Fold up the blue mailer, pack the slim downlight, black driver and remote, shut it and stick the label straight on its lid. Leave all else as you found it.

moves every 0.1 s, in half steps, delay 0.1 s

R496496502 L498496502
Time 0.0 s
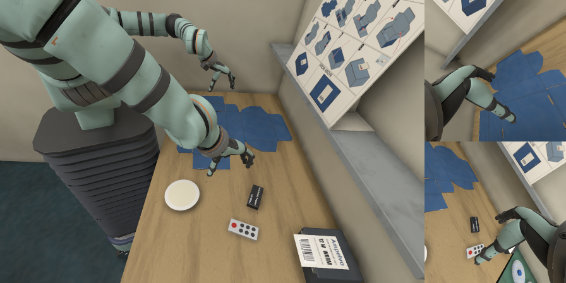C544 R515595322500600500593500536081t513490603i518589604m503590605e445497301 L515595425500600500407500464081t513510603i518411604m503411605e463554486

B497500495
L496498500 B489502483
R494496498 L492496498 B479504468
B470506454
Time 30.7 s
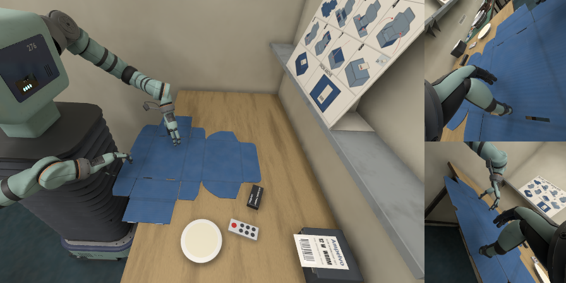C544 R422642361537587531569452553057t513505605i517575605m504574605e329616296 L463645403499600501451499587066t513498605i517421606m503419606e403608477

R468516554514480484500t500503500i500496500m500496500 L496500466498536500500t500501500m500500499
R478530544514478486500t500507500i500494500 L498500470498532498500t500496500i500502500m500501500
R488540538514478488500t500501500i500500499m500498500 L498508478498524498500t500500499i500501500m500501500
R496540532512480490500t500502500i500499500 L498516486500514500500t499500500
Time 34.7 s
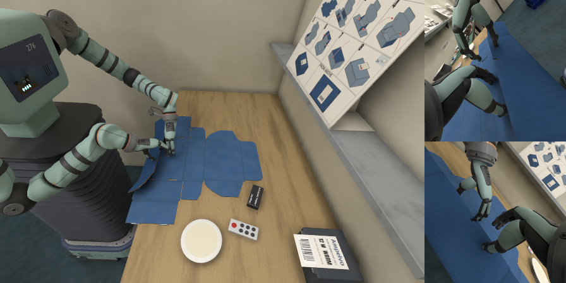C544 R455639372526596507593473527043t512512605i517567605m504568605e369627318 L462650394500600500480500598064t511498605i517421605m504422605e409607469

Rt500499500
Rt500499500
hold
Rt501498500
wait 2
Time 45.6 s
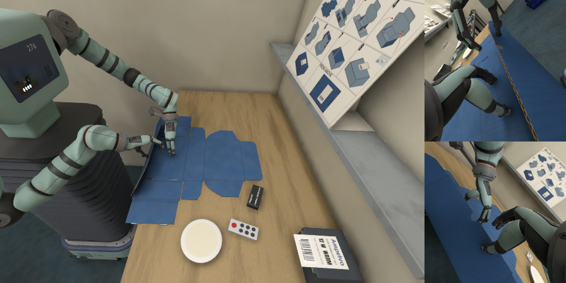C544 R449634372533593514586464537044t513511604i517567605m504568605e367626309 L462650394500600500480500598064t512498605i517421605m504422604e409607469

R462488506512470482500
R462490510512470482500
R462494514514470482500
R462496514514470484500
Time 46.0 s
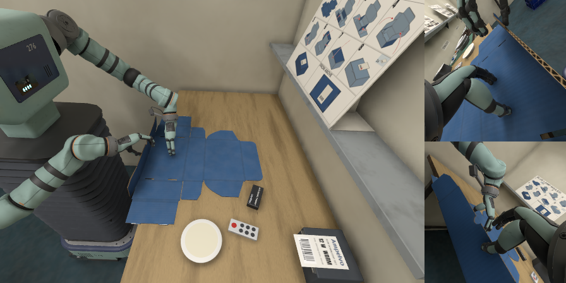C544 R442632374541586529570450550044t513511604i517567605m504568605e363621295 L462650394500600500480500598064t512498605i517421605m504422604e409607469

R460496510514472486500
R458494500512478488500t500499500
R452490476508488492500
R450490450502500498500t500497500i500503500m500502500
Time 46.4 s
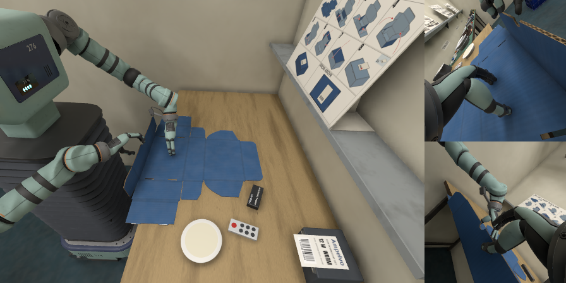C544 R433631375543579544556439556044t513511604i517567605m504568605e360616285 L462650394500600500480500598064t512498605i517421605m504422604e409607469

R454504438498508502500
R460524436496512504500m500502500
R464540436496514506500t500495500i500504500m500505500
R468550436494514508500t500498500i500502500m500502500
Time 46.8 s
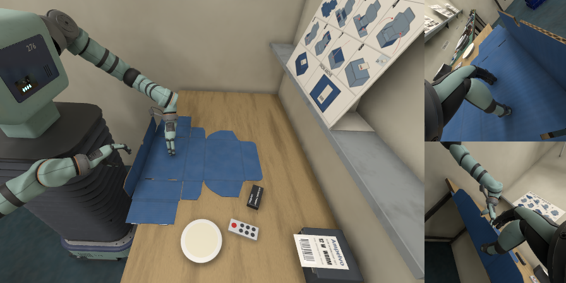C544 R424634361544580540560441553049t513509604i517570605m504570605e345609277 L462650394500600500480500598064t512498605i517421605m504422604e409607469

R470554436494516508500t500493500i500507500m500507500
R472554436494516508500t500498500i500502500m500502500
R470554436492516508500t500493500i500507500m500507500
R472550440492516508500t500494500i500506500m500506500
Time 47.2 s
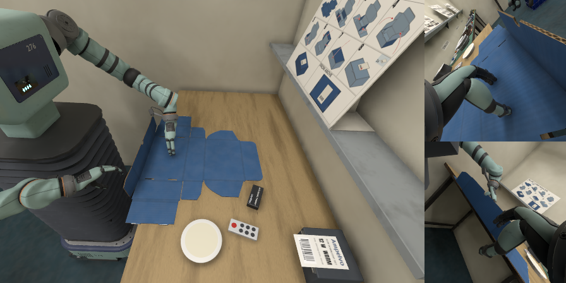C544 R417647346543585531569447548059t512504605i517575605m504575605e330603276 L462650394500600500480500598064t512498605i517421605m504422604e409607469

R484530464i500505500
hold
R500498502
hold
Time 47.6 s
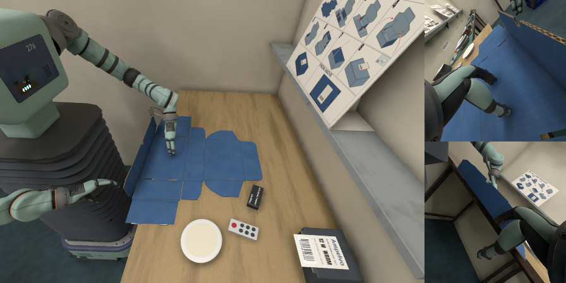C544 R414653339543586527573450546070t512498605i517581605m504581605e323600277 L462650394500600500480500598064t511498605i517421605m504422604e409607469

hold
hold
R502498502
R504498504
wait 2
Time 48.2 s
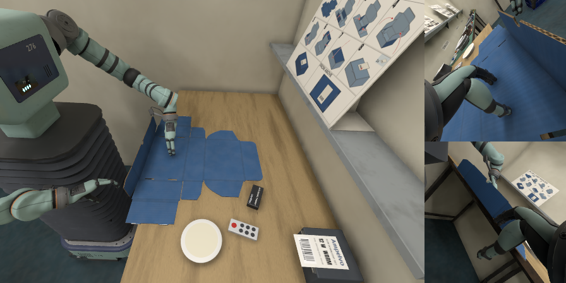C544 R414653339543586527573450546070t512498605i517581605m504581605e323601278 L462650394500600500480500598064t511498605i517421605m504422604e409607469

hold
R522498494
R542500488500498500500
R550502488
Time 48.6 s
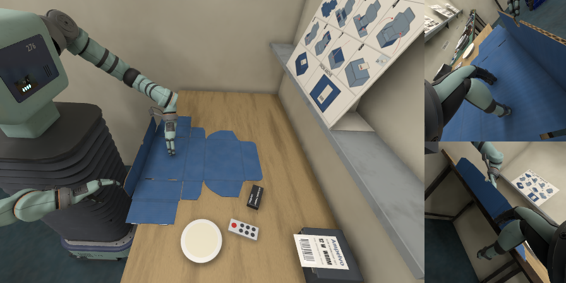C544 R418653338543586527573450546070t512498605i517581605m504581605e325601277 L462650394500600500480500598064t511498605i517421605m503422605e409607469

R550502488500498500500
R546500492498500502500
R546498498
R544494504498506504500
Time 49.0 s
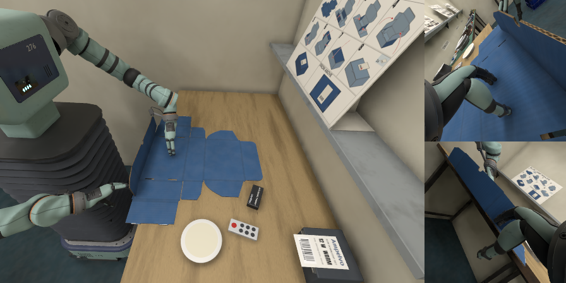C544 R428654336542587527573451547070t512498605i517581605m504581605e337603273 L462650394500600500480500598064t512498605i517421605m504422604e409607469

R540492508496510506500
R532488516494514512500
R524482524490518516500
R518480528490522520500m499502500e522536538
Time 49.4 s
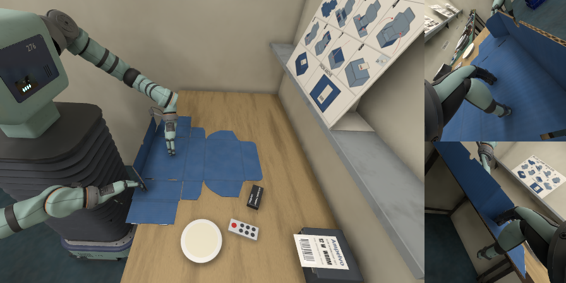C544 R436652338537591520580458542070t512498605i517580606m504580605e344607275 L462650394500600500480500598064t512498605i517421605m504422604e409607469

R516478530490524522500t500499500i500502500
R512476536490526524500i501503500
R508476540490526524500i501503499m500499500
R506476544492524522500i501503499
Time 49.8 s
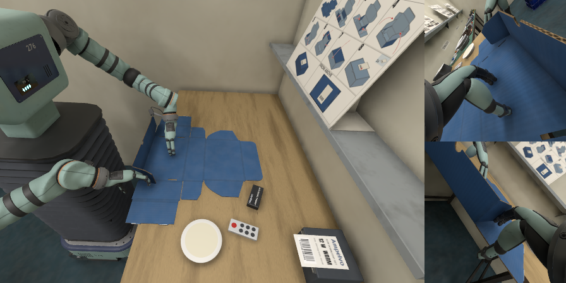C544 R439648344523597508593475527072t512497604i517580606m503582606e350616286 L462650394500600500480500598064t512498605i517421605m504422604e409607469

R504478546494524520500t500503500i500500499m501498500
R502480544496524520500i500499501m500499500
R502482542498524518500t500510501i500494501m500497500
R502484540498522516500t501518501i500487501m500494500e528516578
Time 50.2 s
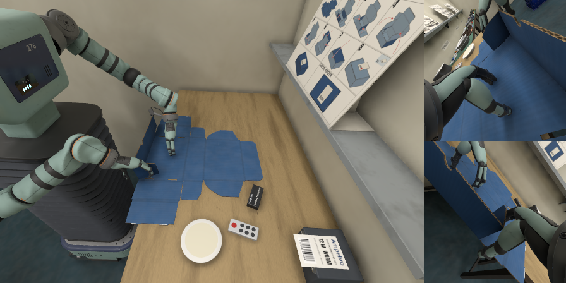C544 R440644353509600502599491510068t513500605i517581606m503580606e355625306 L462650394500600500480500598064t512498605i517421605m504422604e409607469

R500486536498520514500t501519500i500487500m500493500e532508554
R500490526498512508500t501523497i500485499m500491499e526504532
R500492516498504504500t501514497i500491499m500494499e518500514
R498494510t499488499i501505499m500498500e514498500
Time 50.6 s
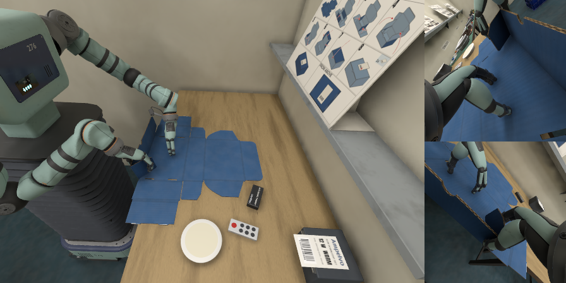C544 R440642360501600500600499498035t513520605i517565606m503571605e361628319 L462650394500600500480500598064t512498605i517421605m504422604e409607469

R498494506t500487500i501505499m500497500e512498490
R498496504500498500500t500485500i501506499m500499500e512498488
R498496506t500498500i500501500m500498500e512498488
R498496506500498500500t500504500i500498500m500500501e512496488
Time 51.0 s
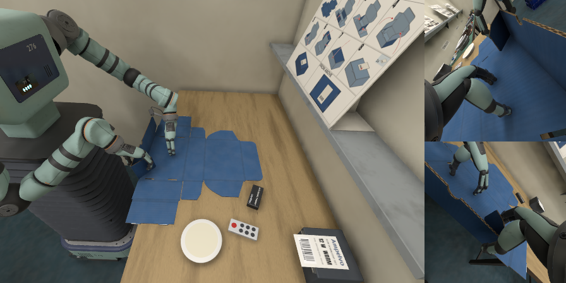C544 R440642361500600500600500499048t513509604i518570605m503569605e364627318 L462650394500600500480500598064t512498605i517421605m504422604e409607469

R498496506500496500500t500511499i500494500m500498500e512496486
R498496506t501518497i500488499m500495499e512496488
R498496506t501518497i500488499m500495499e512498490
R498496506500498500500t502520495i500487498m500494499e508498494
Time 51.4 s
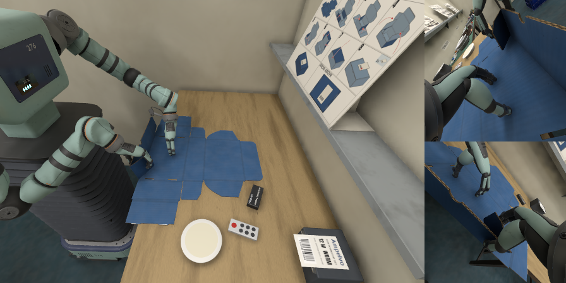C544 R439641362500600500600500500031t513520603i518563605m503565605e367627315 L462650394500600500480500598064t512498605i517421605m504422604e409607469

Rt502511498i500493499m500498500
R498494504500496500500t502511497i500491498m500493499
R498494504500494500500t501507498i499492498m500493499
R498496504500494500500t500501501i500497500m500496500
